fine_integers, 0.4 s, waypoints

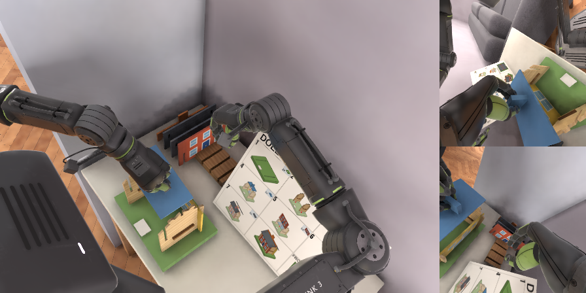R 520 -83 1042, 3 -2 -100, 48 88 -1, 17, tips 15 31 124, 23 63 125, 6 63 125, -10 40 66, -21 39 60. L 367 30 1016, 52 -7 -85, 47 86 22, 7, tips 15 -36 125, 24 -58 126, 6 -59 125, -10 -43 56, -22 -42 51. Base. Camera 7 -214 1744, 56 16 -81, 36 -93 7
51974,-8316,104190,7656,30089,-246,1705,1504,3096,12412,2326,6256,12505,584,6346,12471,-968,4004,6612,-2148,3930,5971,36696,3012,101568,7098,24943,1111,735,1531,-3627,12489,2377,-5806,12555,588,-5918,12546,-1039,-4268,5591,-2189,-4181,5090,0,0,0

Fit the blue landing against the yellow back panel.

51900,-8265,104176,7656,30090,-252,1668,1506,3084,12414,2332,6253,12515,580,6316,12468,-974,4082,6540,-2133,3931,5976,36889,3501,92324,6815,25233,-545,0,1730,-4927,12089,2198,-4814,12158,564,-5496,12383,-1061,-4295,5561,-2147,-4178,5085,-3,-3,0
